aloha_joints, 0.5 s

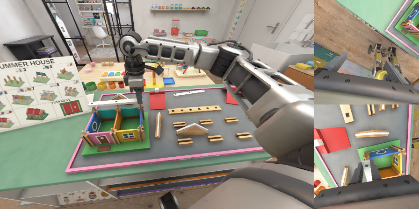R joints 92 31 -84 92 -88 98 -10, 468 -118 151, -1 -1 -100, -95 32 0, 21. L joints 20 115 18 125 -47 104 -140, 243 323 318, 0 0 -100, 0 -100 0, 110. Torso joints 357. Base. Head -25 42. Camera 116 -35 437, 67 -32 -67, -42 -91 0
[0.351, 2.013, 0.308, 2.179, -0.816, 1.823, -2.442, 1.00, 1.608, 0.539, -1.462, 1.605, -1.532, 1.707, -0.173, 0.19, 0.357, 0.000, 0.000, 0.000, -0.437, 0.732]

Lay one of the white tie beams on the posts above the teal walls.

[0.350, 2.013, 0.308, 2.179, -0.815, 1.823, -2.442, 1.00, 1.591, 0.539, -1.468, 1.611, -1.546, 1.689, -0.170, 0.00, 0.357, 0.000, 0.000, 0.000, -0.437, 0.732]
